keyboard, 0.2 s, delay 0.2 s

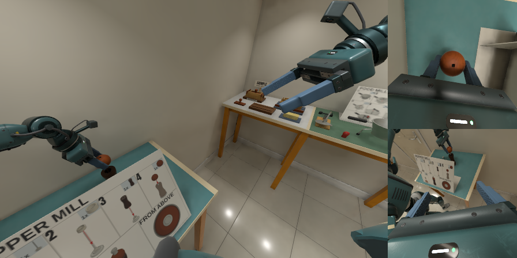R 183 102 280, -79 61 9, 17 7 98, 110. L -359 391 347, 29 93 23, 64 0 -77, 53. Base. Camera 578, 0 56 83, 100 0 0

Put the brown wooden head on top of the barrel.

L> f13 x10
